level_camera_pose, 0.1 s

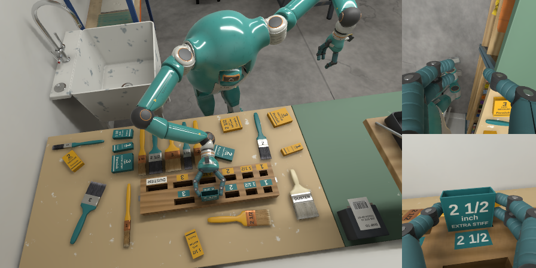R -9 923 227, 3 6 -100, -100 1 -3, 70, tips 0 -44 145, 12 43 146, -12 43 147. L 562 833 835, 0 100 1, 22 1 -98, 41, tips 0 29 146, 12 -29 147, -12 -29 147. Base. Camera 1010, -4 88 47, 100 5 0
R498731307503506400400501497070t500500500i500500500m500500500 L641708459500600501522501402041t500500500i500500500m500500500 B500500500

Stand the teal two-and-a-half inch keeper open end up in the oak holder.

R497728309503506400400501497076t500497500i500503500m500503500 L641708459501600501522501402042
